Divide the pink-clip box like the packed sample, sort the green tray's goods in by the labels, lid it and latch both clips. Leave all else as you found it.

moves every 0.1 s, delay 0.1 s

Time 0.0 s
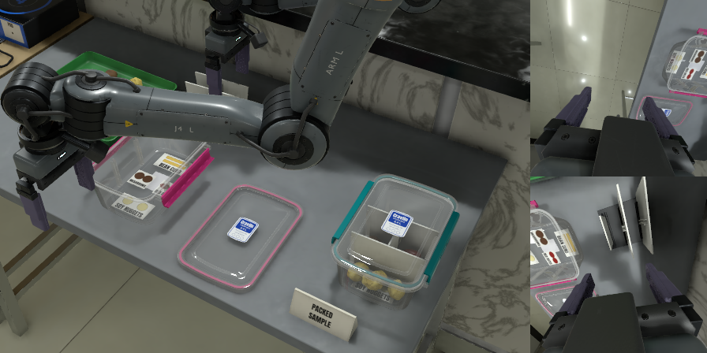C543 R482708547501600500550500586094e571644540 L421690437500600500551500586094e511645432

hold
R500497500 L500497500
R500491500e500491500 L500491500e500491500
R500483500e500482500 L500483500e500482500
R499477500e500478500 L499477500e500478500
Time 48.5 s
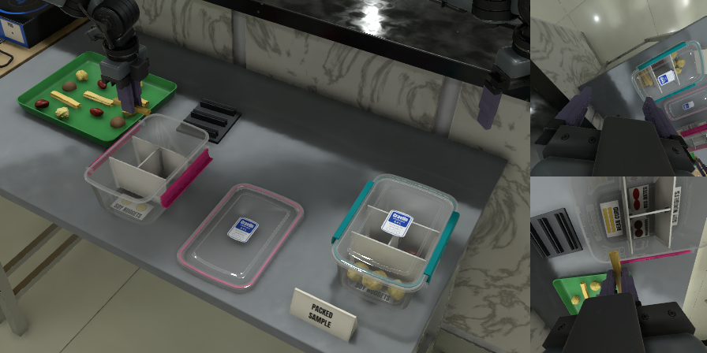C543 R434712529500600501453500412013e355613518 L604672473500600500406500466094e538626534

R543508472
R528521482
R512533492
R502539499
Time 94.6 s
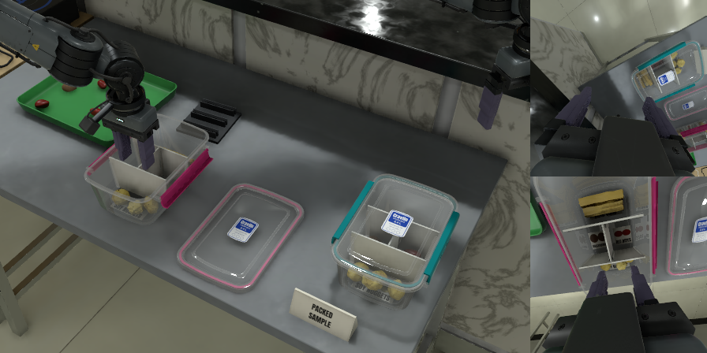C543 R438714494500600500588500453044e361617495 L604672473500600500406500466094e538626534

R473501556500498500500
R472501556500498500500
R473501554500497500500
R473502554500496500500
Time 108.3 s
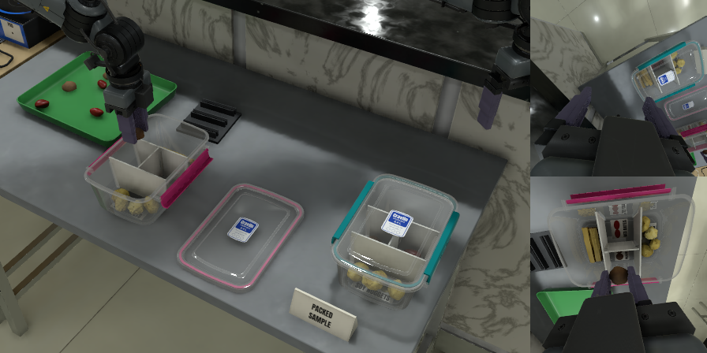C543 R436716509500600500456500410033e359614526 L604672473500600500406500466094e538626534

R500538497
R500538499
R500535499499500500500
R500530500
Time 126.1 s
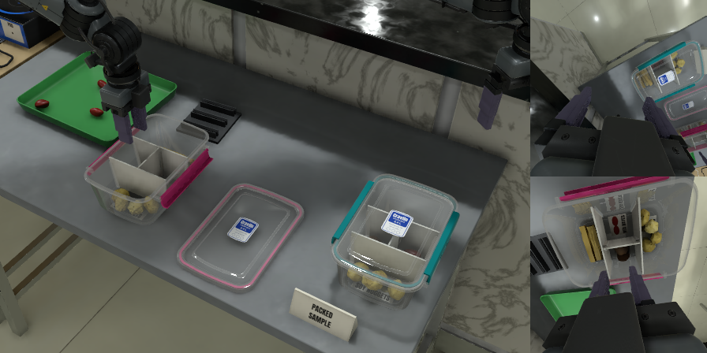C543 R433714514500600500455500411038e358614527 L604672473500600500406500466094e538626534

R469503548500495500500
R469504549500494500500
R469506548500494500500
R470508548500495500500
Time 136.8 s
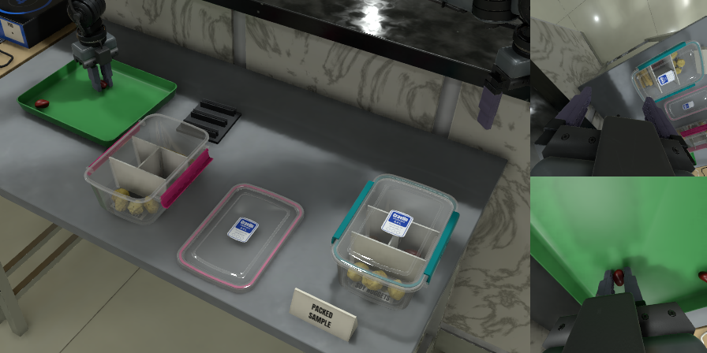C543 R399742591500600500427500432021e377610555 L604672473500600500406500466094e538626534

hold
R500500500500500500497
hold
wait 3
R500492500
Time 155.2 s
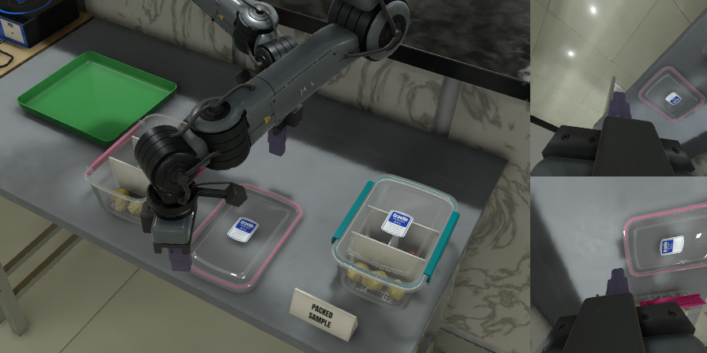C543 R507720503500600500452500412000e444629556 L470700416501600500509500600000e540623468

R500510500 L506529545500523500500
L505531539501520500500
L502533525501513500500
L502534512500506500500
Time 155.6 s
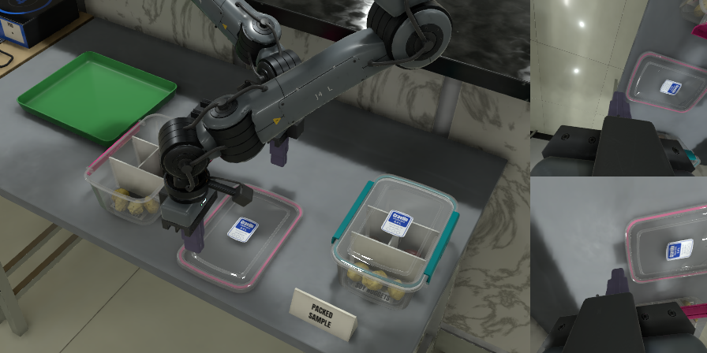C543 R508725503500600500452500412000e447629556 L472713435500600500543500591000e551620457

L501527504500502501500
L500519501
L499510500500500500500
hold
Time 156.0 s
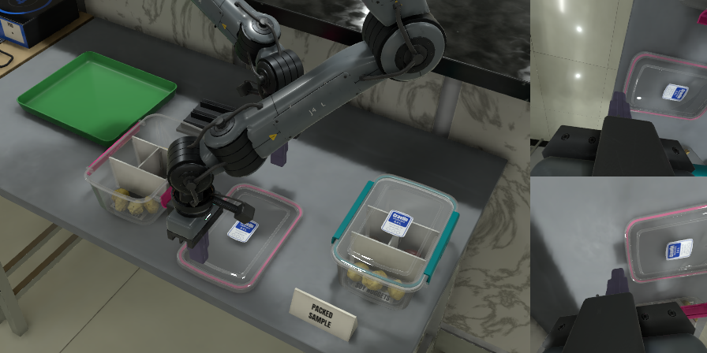C543 R508725503500600500452500412000e447629556 L473725439500600500548500588000e548622453

hold
hold
hold
R500506499 L500505500
R500513498 L501512500e494503503
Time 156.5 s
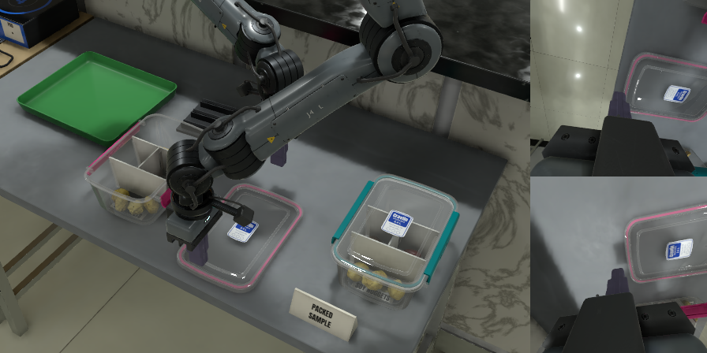C543 R507725503500600500452500412000e447629556 L472725439500600500548500588000e548622453

R501521498 L501521500
R501527498 L501528500
R499528498 L502528499
R499525498 L501524500
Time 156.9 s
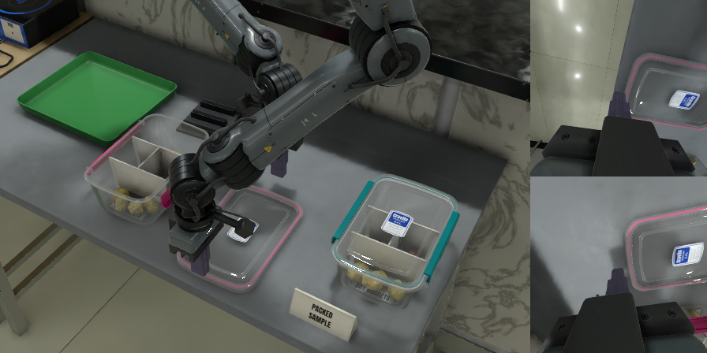C543 R508734502500600500452500412000e452629552 L473734439500600500548500588000e543624453

R500520499 L501519501
R500514498 L501514501
R499507497 L502507503
R497502496 L502502505
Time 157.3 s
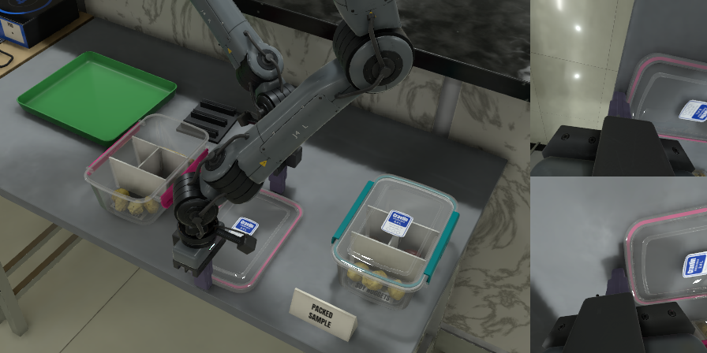C543 R507743501500600500452500412000e457628546 L474743439500600500548500588000e538626452

R497500495 L503500506
R497499495 L502500504
L501500502
hold
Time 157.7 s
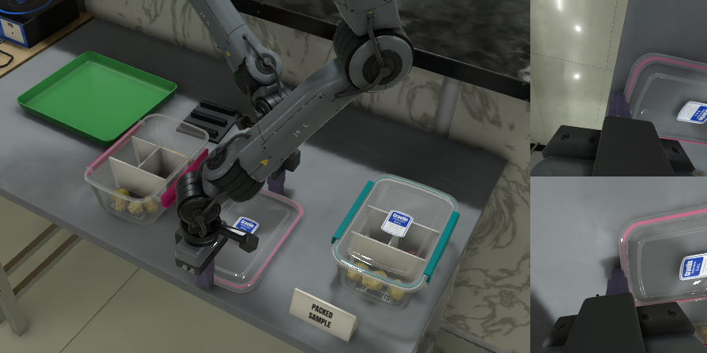C543 R506744500500600500452500412000e457628545 L474744441500600500548500588000e539626452

hold
hold
R499495497 L502496503
R499487497 L502488503
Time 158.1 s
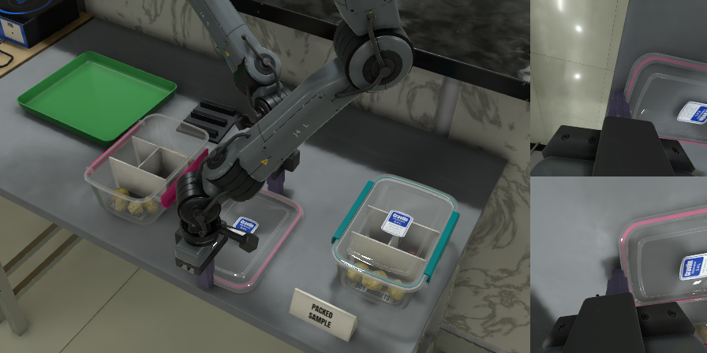C543 R506743500500600501452501412000e457628545 L474743441500600499548501588000e539626452

R499476497 L502477503
R498465497 L503465503
R498458497 L503458503
R498455496 L503456503
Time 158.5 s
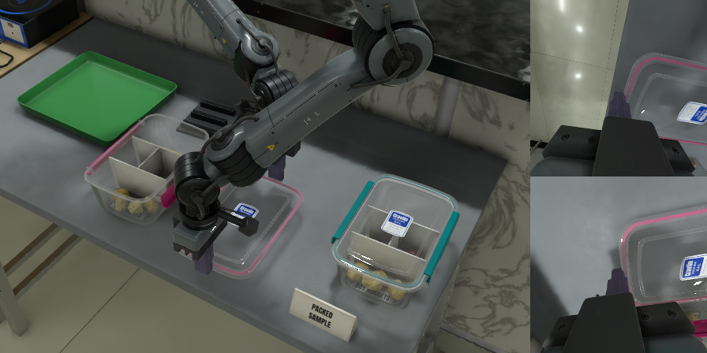C543 R506731500500600501452501412000e451629551 L474731441499600499548501588000e545623453

R494456499 L499458506
R488459503 L492461511
R477471511 L482471518
R467486519 L471486526
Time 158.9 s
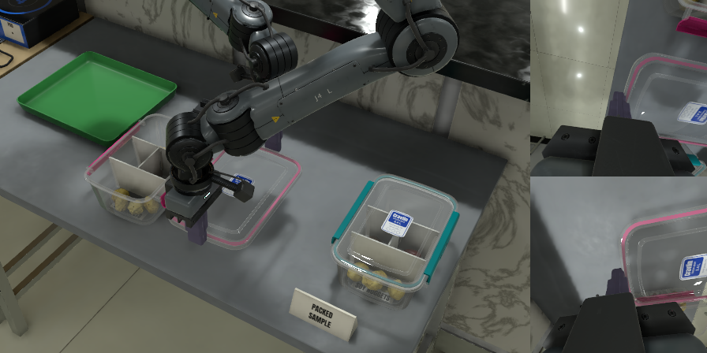C543 R504713502501600501452501412000e441629557 L471714443499600499548501588000e553620453

R459496524 L463497532
R457500526 L460501533
R457501525 L461501532
R458501526 L462501532
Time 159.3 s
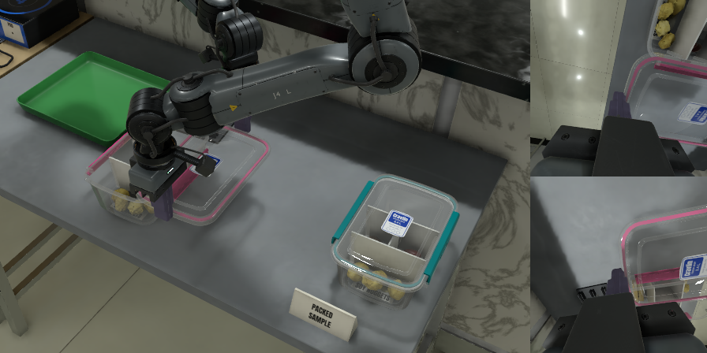C543 R487712513500600501452501412000e427626569 L455712454500600499548501588000e542625449

R458501526 L462501533
R457501525 L461501532
R457501525 L461501532
R458502525 L462502532
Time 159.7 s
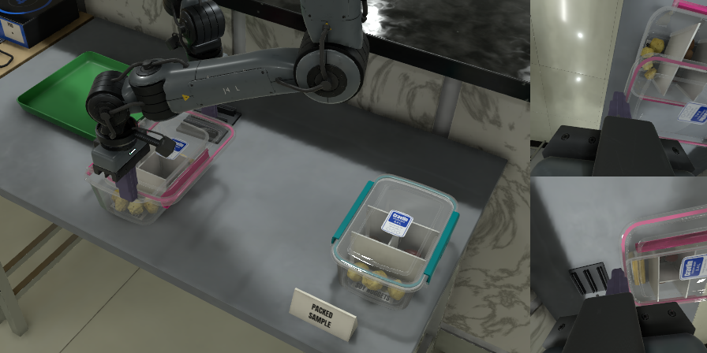C543 R470713526501600501453501412000e416619584 L437712466499600499548501588000e524629450

R465505520 L470505527
R478510510 L482510517
R490510501 L494511508
R496505497
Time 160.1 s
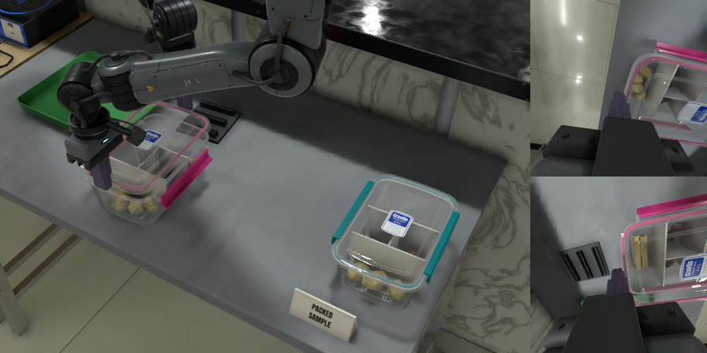C543 R458716534501600501453501412000e410611593 L426716475499600499548501588000e509630454

L501501504
hold
hold
R498499497
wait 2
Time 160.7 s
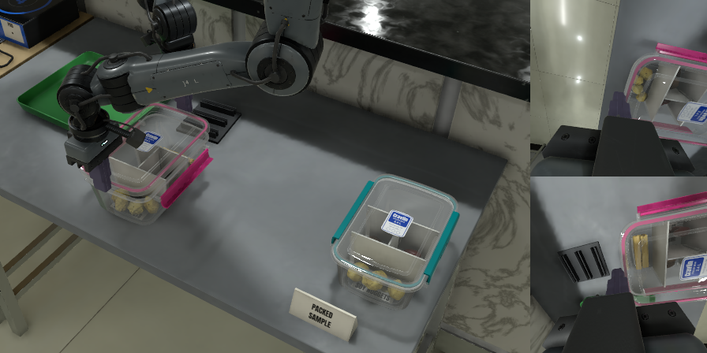C543 R458716534501600501452501412000e410611593 L425716475499600499548501588000e508630455

hold
R497501496499500500500 L501502503501500498500
R497505497498500498500 L501505503500500497500
R496507497497500497500 L501508504499500496500
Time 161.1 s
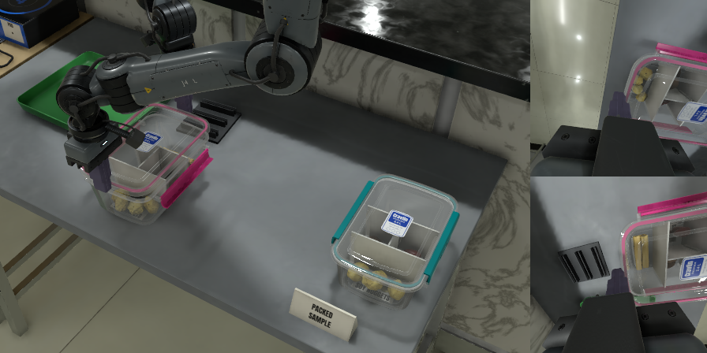C543 R458717534502600501453501412000e410611593 L425717475501600499548500588000e507629455

R497507498497500497500 L501508504499500496500
R497507498498500498500 L501507504499500497500
R498505497 L502506503
R498503496 L502504502
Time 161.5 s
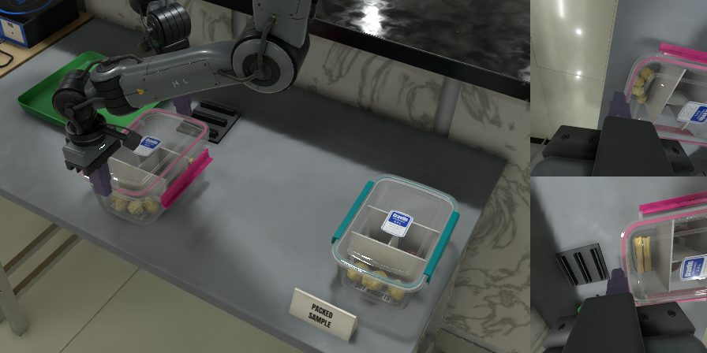C543 R457720535506600499453502412000e411611594 L425720475505600497547501588000e503629456

L502502503501500499500
R498500495 L503501503
R499500494 L504501502
R501499494498501500500 L505500501
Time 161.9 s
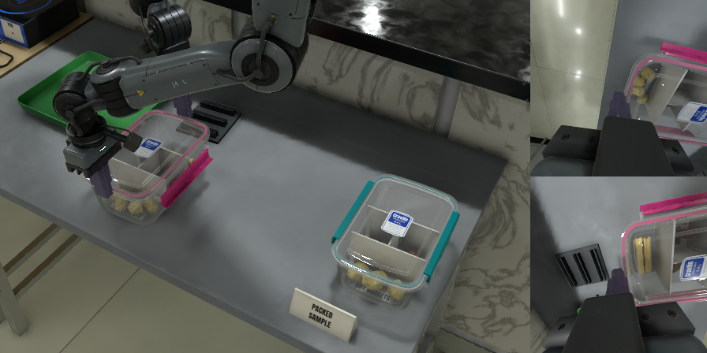C543 R458721535506600499453502412000e411611593 L425721475505600497547501588000e503629456

R501499493 L506500501
R500500494499500501500 L505501502
R499501495500500502500 L504502502502500501500
R498501495500501503500 L503503503502500502500
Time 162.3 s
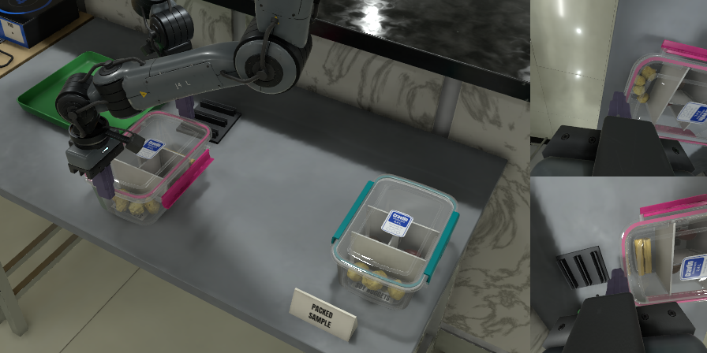C543 R459721534505600499453502412000e412612593 L427721475504600497547501588000e504629456

R498502495500501503500 L503503503502500502500
R497502496500500503500 L502503503
R497503496 L502504503502501500500
R498503495 L502504503
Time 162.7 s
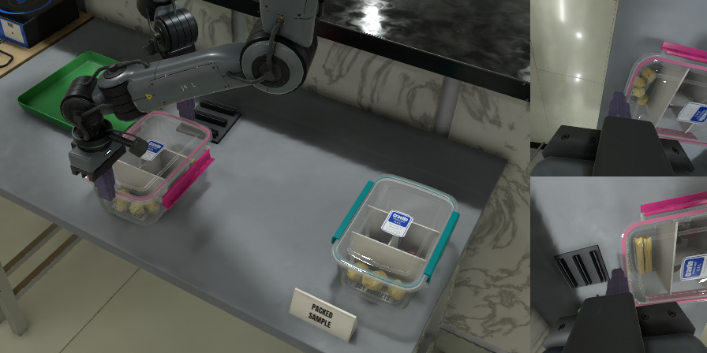C543 R459722534502600501453502412000e413613591 L427722474501600499547501588000e506629456

L503504503501500500500
L503503503
hold
hold
R500500500 L500500498
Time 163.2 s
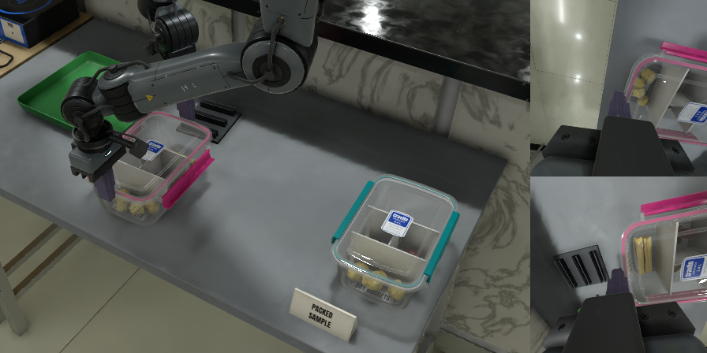C543 R459722534502600501453501412000e413614591 L427722475501600499547500588000e506629456

R502495503 L499495494
R501482501498500499500 L502483495502500502500
R497473495497500496500 L509474499503500506500
R491481485495500490500 L525483503505500510500
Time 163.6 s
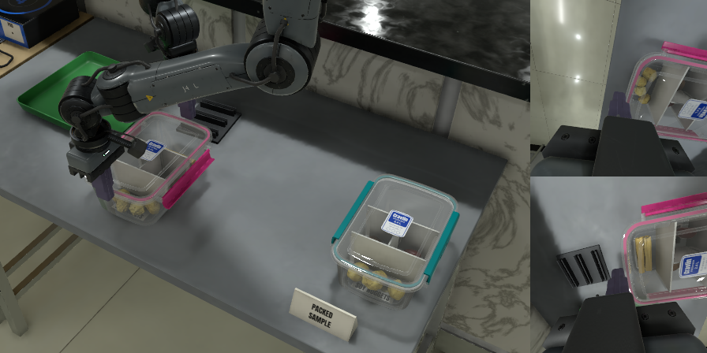C543 R459719534502600499453500412000e411612593 L427719473500600501548500588000e509630455

R487492476492500485500 L539496505508500514500
R486497473490500482500 L547502506509500516500
R486498474490500481500 L547502507509500516500
R484498474490500481500 L545502507509500516500
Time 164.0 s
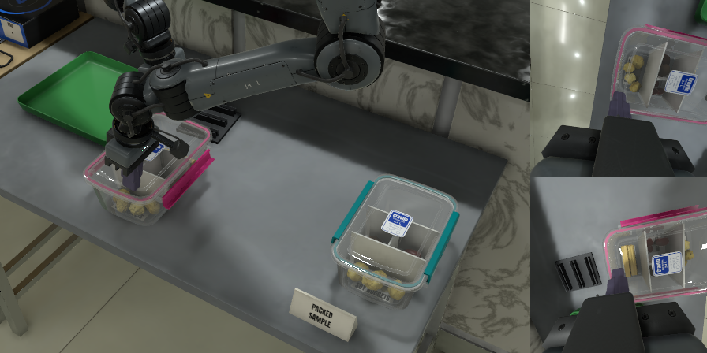C543 R454713525522597488453499412000e407608596 L441715475481597511548500588000e535627457

R484498474491500482500 L544503507509500517500
R489500482494500487500 L541508511509500517500
R495503490496500493500 L536515516509500517500
R498506497 L531520519509500517500
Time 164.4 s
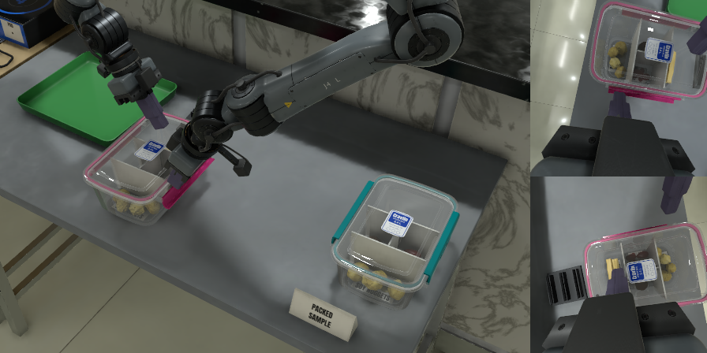C543 R448713515545586476452500412000e402608591 L461717479457587523548500588000e558617456

R499509499 L525522519508500515500
R500511499 L514522515506500510500
R500512500 L502521512503500506500
R499510500 L496519509502500503500
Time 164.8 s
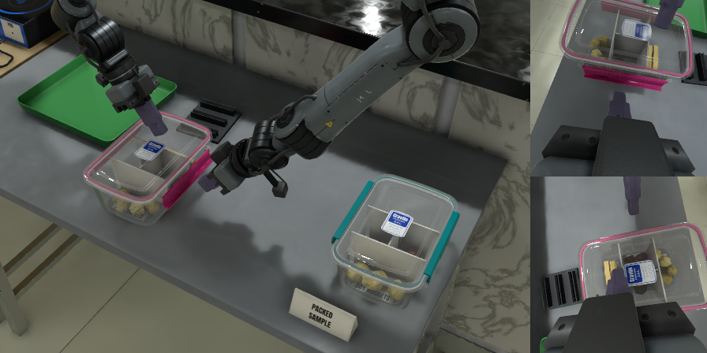C543 R448716514547585475453500412000e403610589 L472726487440573532548500588000e559616455

R500508501 L497515507501500502500
L499508502
R500507501
L500500499
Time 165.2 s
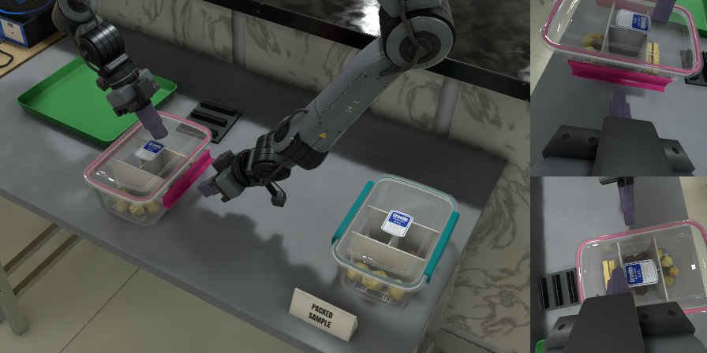C543 R448718514547584474453500412000e403611588 L470732490437570534548500588000e553619457

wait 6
L501500499
hold
L501500499
hold
hold
L497502501
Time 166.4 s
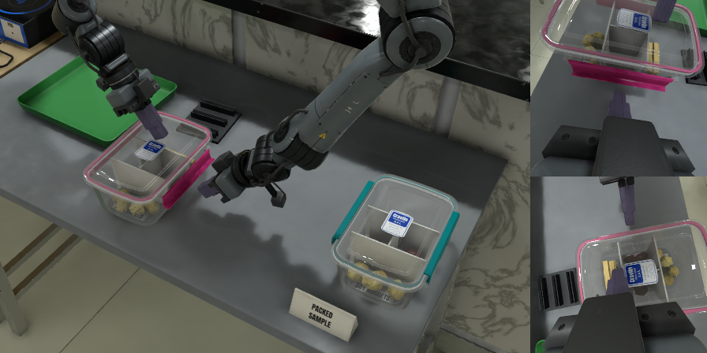C543 R448718514547584474453500412000e403611588 L470733490438571534548500588000e553619457

L493505503
L488508505
L486510507
L487509506
